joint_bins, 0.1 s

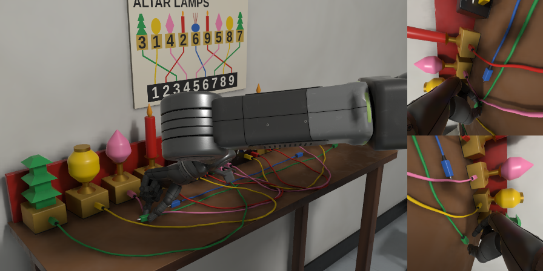R joints 86 62 -107 101 24 -65 46, 537 -441 33, 6 -64 -77, 100 10 0, 8, tips 14 30 124, 16 64 126, 6 43 74, -10 40 66, -21 39 60. L joints 87 43 -111 95 28 -78 58, 561 330 14, 2 64 -76, -100 3 0, 1, tips 15 -35 124, 16 -57 125, 7 -45 62, -11 -43 56, -22 -42 51. Torso joints 262. Base. Camera -154 809 469, 70 -64 -30, -68 -74 -1

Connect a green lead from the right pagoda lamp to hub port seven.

126 128 127 127 124 131 129 24 128 128 128 128 128 128 128 128 128 128 128 128 128 128 128 128 128 128 128 128 128 128 0 127 129 128 127 127 128 128 128 128 128 128 128 128 128 128 128 128 128 128
